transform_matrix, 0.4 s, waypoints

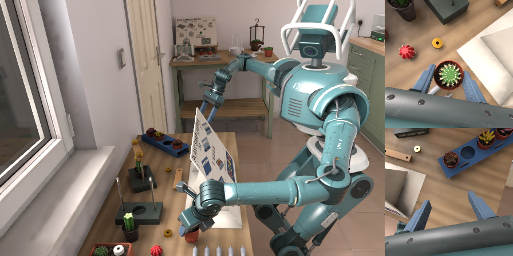R 424 -238 920, 47 16 -87, 34 -94 1, 75. L 574 369 824, 26 -45 -86, -87 -49 0, 54. Base. Camera 623 1082 1475, -9 -91 -41, -99 13 -6
right matrix: 0.815 0.337 0.471 0.424 0.296 -0.942 0.161 -0.238 0.498 0.008 -0.867 0.920; gripper: 0.075
left matrix: 0.421 -0.870 0.256 0.574 -0.746 -0.493 -0.448 0.369 0.516 -0.002 -0.857 0.824; gripper: 0.054
base: 0.000 0.000 0.000

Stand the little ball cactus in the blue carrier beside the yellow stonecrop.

right matrix: 0.815 0.337 0.471 0.424 0.296 -0.942 0.162 -0.238 0.498 0.008 -0.867 0.920
left matrix: 0.453 -0.848 0.276 0.538 -0.728 -0.530 -0.434 0.385 0.515 -0.004 -0.857 0.904; gripper: 0.051
